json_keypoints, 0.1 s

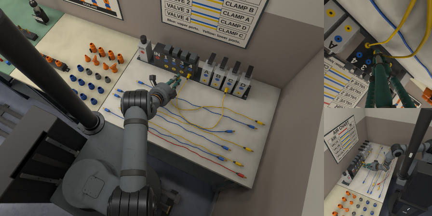R 79 605 50, 10 91 -41, -5 -41 -91, 15. Base. Camera 304 59 979, -22 35 -91, 90 43 -5
{"arm": {"points": [67.7, 496.6, 99.4, 79.9, 612.5, 65.7, 78.3, 598.3, 34.1]}, "base": [0.0, 0.0, 0.000]}

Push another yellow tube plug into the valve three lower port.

{"arm": {"points": [72.3, 501.5, 100.1, 80.4, 615.1, 61.1, 79.9, 607.1, 42.8]}}
